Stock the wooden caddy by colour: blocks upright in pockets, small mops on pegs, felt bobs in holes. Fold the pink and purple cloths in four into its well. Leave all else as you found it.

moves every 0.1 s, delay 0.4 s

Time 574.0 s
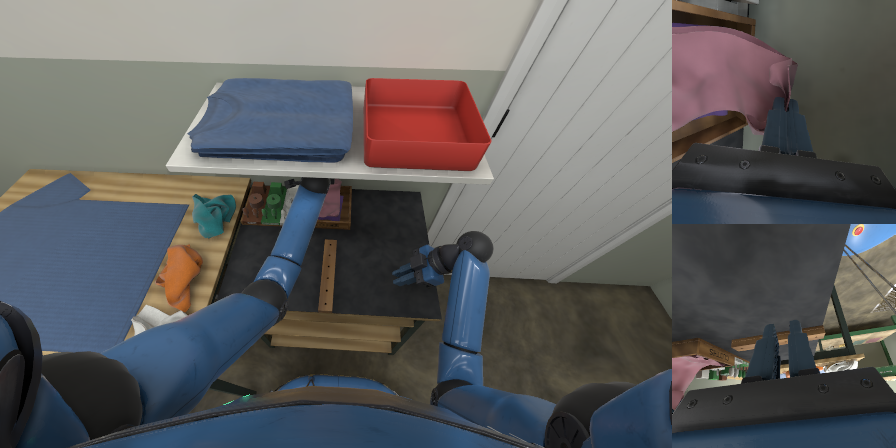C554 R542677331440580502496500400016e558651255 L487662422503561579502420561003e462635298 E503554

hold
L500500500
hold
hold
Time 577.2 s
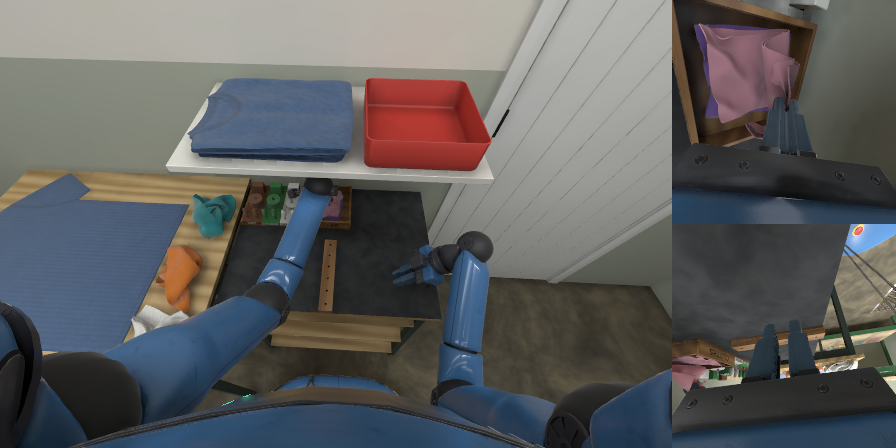C554 R542677331440580502496500400016e558651255 L489672409502578563503437578003e463636297 E503554

L502502492497500500500
L502503491497500500500
L502503491497500500500
L501503491497500500500
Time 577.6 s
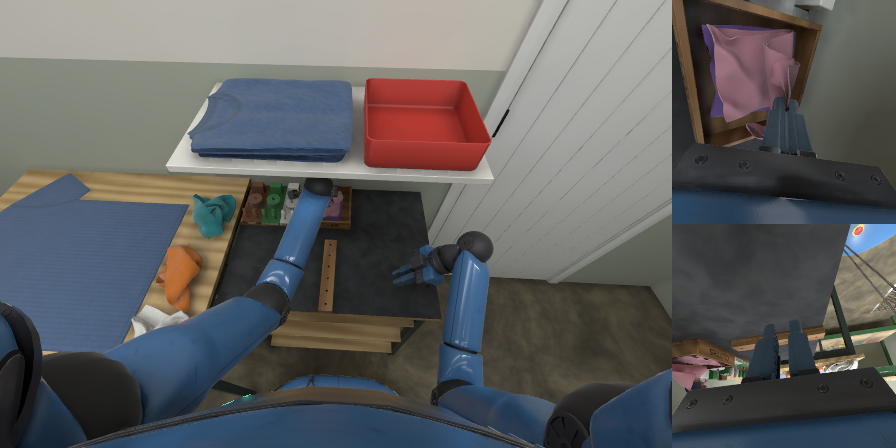C554 R542677331440580502496500400016e558651255 L490673407502579561503439579003e463636296 E503554

L501503492496500500500
L502505492496500500500
L502505492496500500500
L502505491496500500500
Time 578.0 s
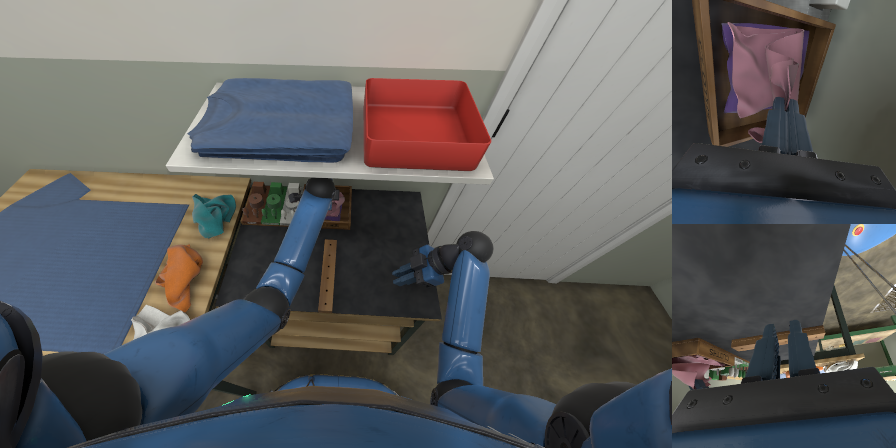C554 R542677331440580502496500400016e558651255 L490674404502582558503442582003e463637295 E503554

L502504492497500500500
L502504494497500500500
L501503495
L501502496498500500500
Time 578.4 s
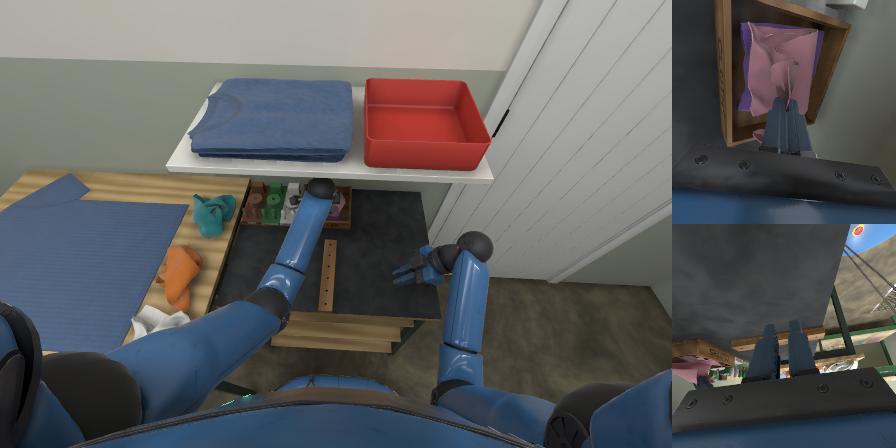C554 R542677331440580502496500400016e558651255 L491676400502585553503447585003e464637294 E503554

hold
hold
hold
hold
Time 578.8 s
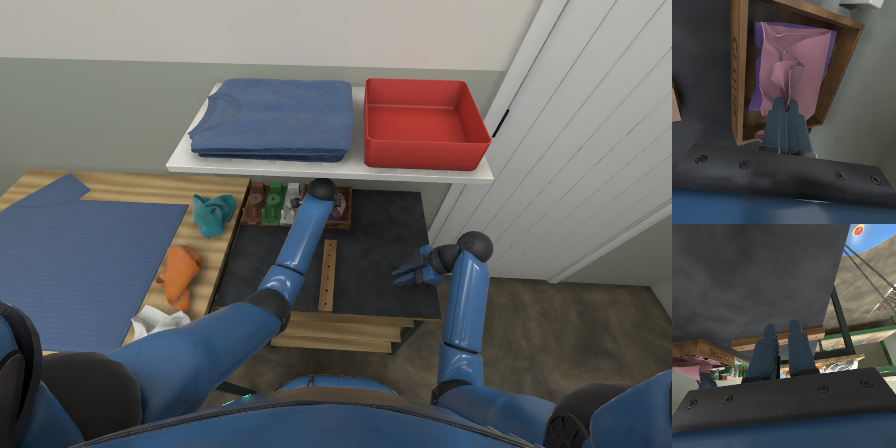C554 R542677331440580502496500400016e558651255 L492678397502587550503450587003e464638294 E503554

L499498502502500500500
L499496504503500500500
L498494506504500500500
L497491507505500500500
L497490508507500500500
L497489510508500500500
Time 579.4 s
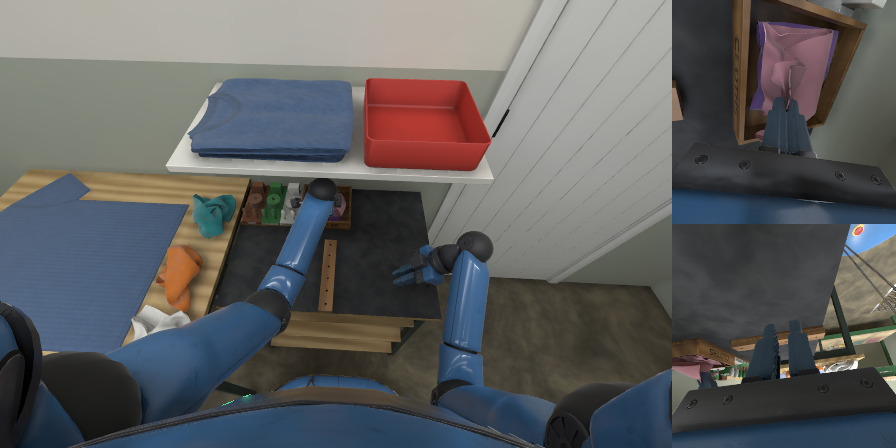C554 R542677331440580502496500400016e558651255 L492678398502586551503449586003e464638293 E503554

L497489511507500500500
L497490511507500499500
L497490511507500499500
L497490511506500500500
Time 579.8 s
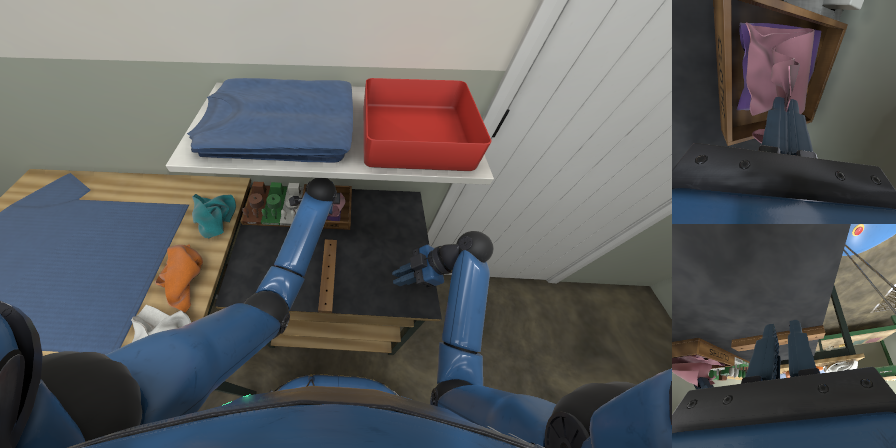C554 R542677331440580502496500400016e558651255 L491674401502581558503442581003e463639292 E503554

L497490511506499500500
L497491511506499500500
L497491511506500500500
L497491512506500500500
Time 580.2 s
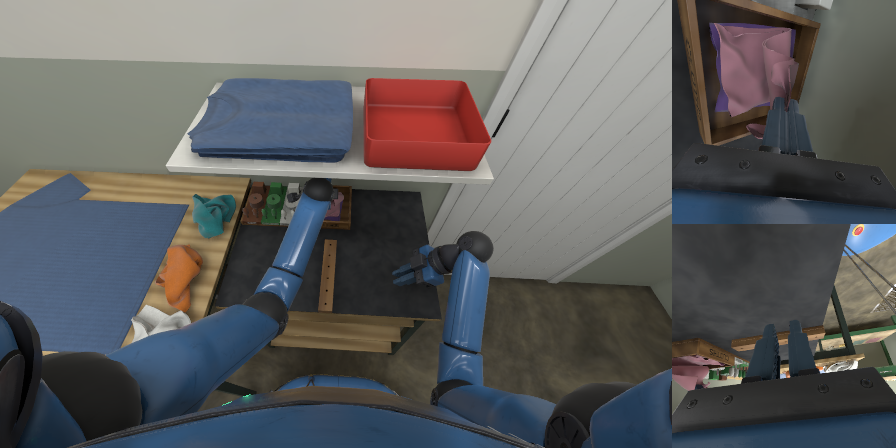C554 R542677331440580502496500400016e558651255 L490670405503576565503435576003e462639292 E503554

L498493512505500499500
L499496513504500499500
L498499513503500500500
L498500513
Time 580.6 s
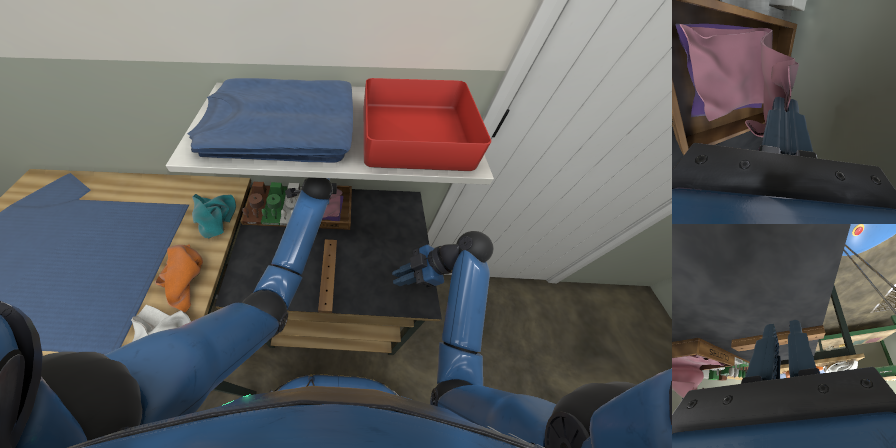C554 R542677331440580502496500400016e558651255 L488666411502569572503428569003e462638294 E503554

L499500513501500500500
L499501513501500500500
L498501513501500500500
L499502512
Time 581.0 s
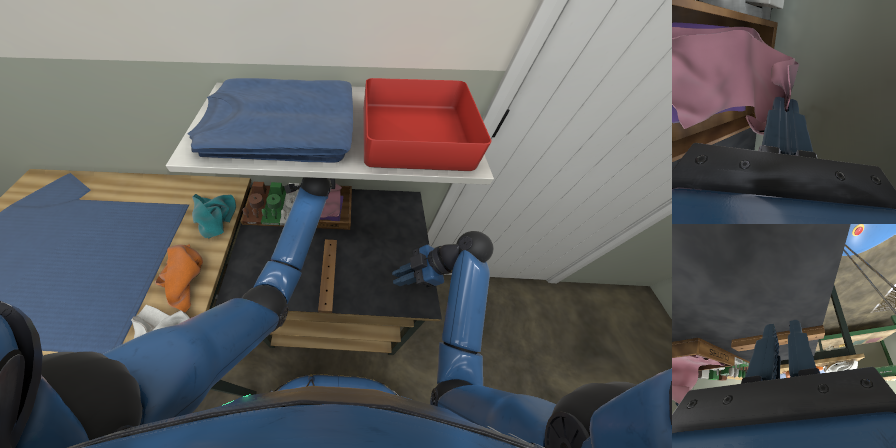C554 R542677331440580502496500400016e558651255 L487664416503565576502424565003e462637296 E503554

L500504510
L500507507499500500500
L500506504
L500505502499500500500
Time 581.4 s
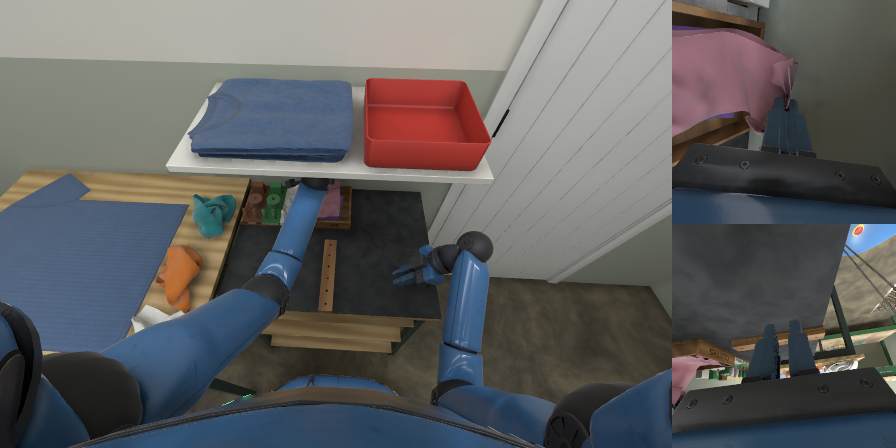C554 R542677331440580502496500400016e558651255 L487665422502564576502423564003e463633301 E503554

hold
hold
hold
hold
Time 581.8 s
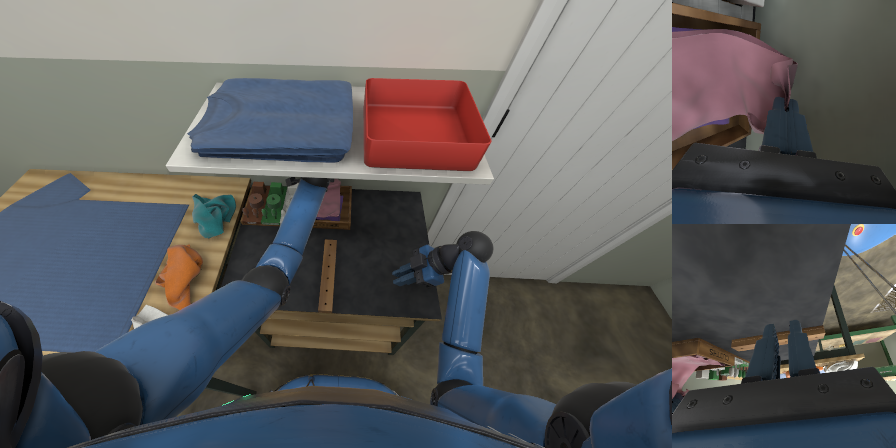C554 R542677331440580502496500400016e558651255 L487667426503565576502424565003e463630304 E503554

L500501498499501500500
L500502496498502500500
L499502494498502500500
L499503492498502500500
L500505490497503500500
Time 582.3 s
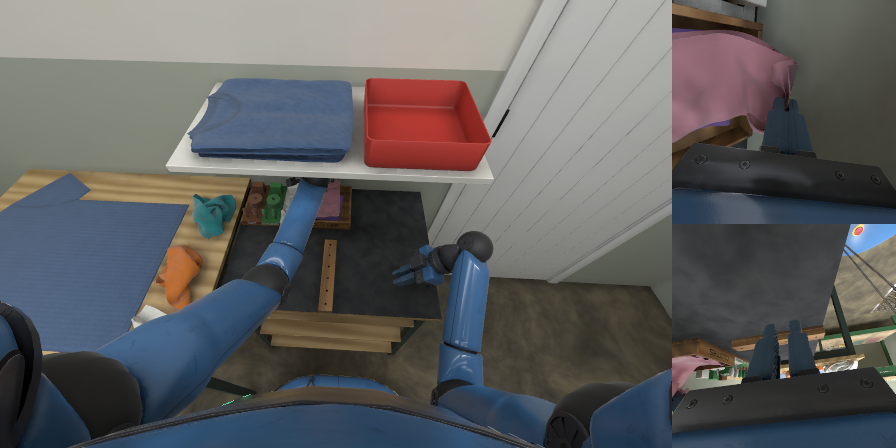C554 R542677331440580502496500400016e558651255 L486668426502566575502425566003e463630304 E503554

L500505489497503500500
L500505490496503501500
L500506489495503501500
L500506489495503501500
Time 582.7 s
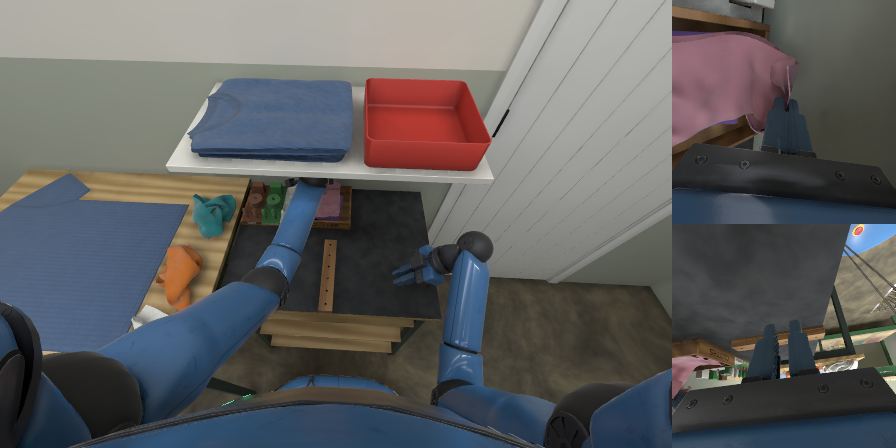C554 R542677331440580502496500400016e558651255 L486669423505568573504427568003e463631303 E503554

L501506489496503500500
L501506489495503500500
L501506489495502501500
L501506490495502501500
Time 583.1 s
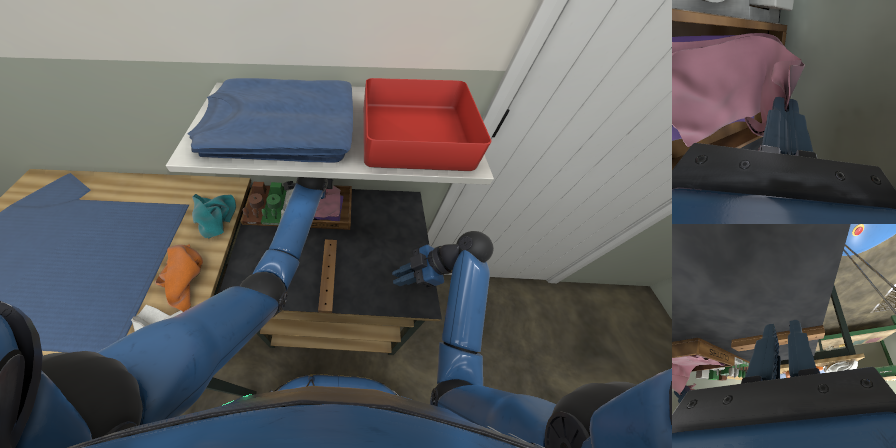C554 R542677331440580502496500400016e558651255 L487672419507572569508431572003e462633301 E503554

L501507490495502501500
L501507490495502501500
L502507489495502501500
L502506490496501501500
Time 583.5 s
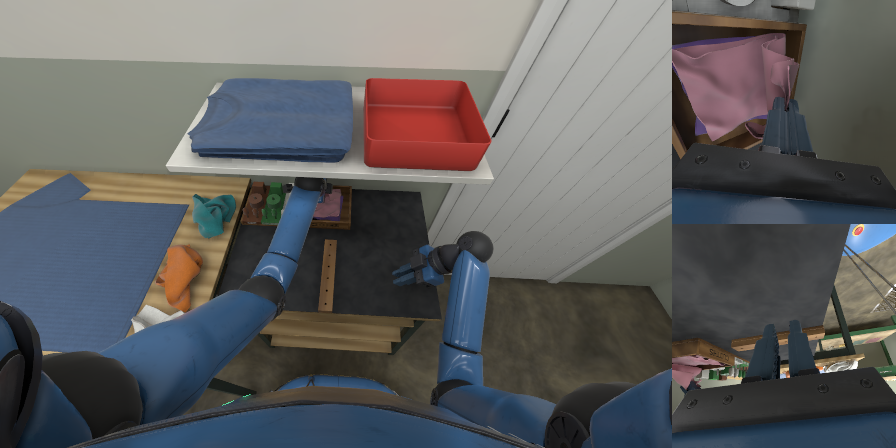C554 R542677331440580502496500400016e558651255 L487675414510577563511436576003e461634300 E503554

L501505492496501501500
L501504494
L501502496498500500500
L500501497
